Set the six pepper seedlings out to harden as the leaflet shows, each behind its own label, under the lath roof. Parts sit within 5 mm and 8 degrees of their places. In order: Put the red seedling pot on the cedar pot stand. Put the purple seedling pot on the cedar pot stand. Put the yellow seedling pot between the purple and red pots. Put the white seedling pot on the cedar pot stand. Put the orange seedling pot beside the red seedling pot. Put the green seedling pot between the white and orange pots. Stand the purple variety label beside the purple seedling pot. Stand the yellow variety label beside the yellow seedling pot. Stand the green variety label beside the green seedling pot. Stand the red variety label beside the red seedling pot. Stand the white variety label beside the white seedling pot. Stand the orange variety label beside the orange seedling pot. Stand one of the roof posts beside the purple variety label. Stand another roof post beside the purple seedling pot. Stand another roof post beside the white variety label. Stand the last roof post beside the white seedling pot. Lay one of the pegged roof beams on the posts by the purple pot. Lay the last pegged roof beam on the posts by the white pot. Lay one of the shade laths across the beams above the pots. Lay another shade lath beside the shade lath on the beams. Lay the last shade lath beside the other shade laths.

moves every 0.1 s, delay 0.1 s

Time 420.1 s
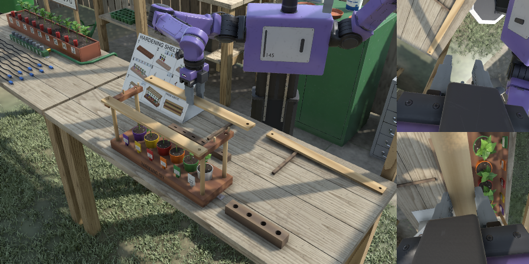C535 R492678553500600500433501426039e461632631 L605610585500600500528500596036e676594608

R441506490
R456522493e495515501
R474530496e495517500
R487527498e496514501
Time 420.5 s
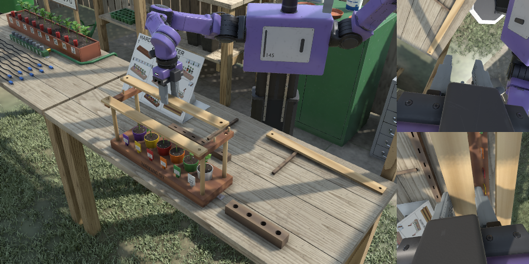C535 R472677549501600500433500425039e460634632 L605610585500600500528500596036e676594608

R496518499
hold
hold
hold
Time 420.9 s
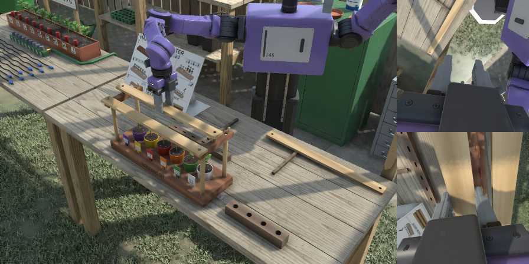C535 R468685548500600500433500425039e459638632 L605611585500600500528500596036e676594608

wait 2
R500501500
R500502501
R500504501
R500505501
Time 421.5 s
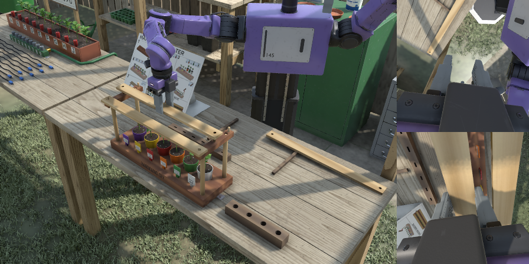C535 R468685548500600499433500425039e459638632 L605610585500600500528500596036e676594608

R500506500
R500506500
R500506500
R501506500
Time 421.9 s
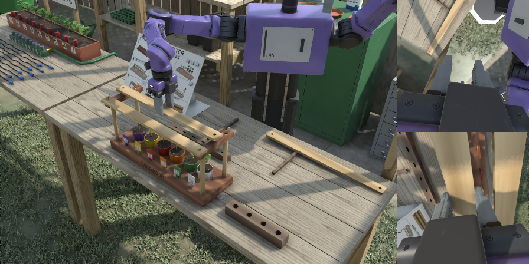C535 R468687549501600500433500425039e459638632 L605610585500600500528500596036e676594608

R501507501
R501507501
R500507501
R500506500
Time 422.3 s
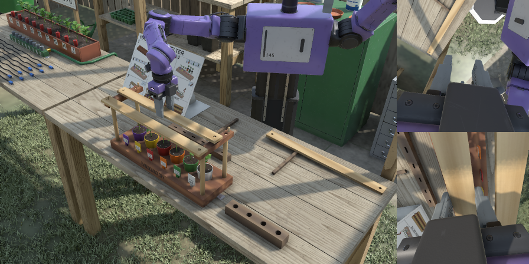C535 R468689549500600499433500425039e458639633 L605610585500600500528500596036e676594608

hold
R500502500
hold
hold
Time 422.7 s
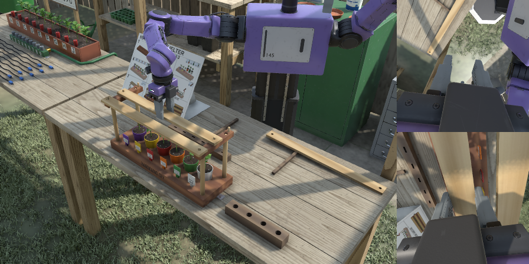C535 R468691549500600500433500425039e458639632 L605610585500600500528500596036e676594608

R500500500500500500519
hold
hold
hold
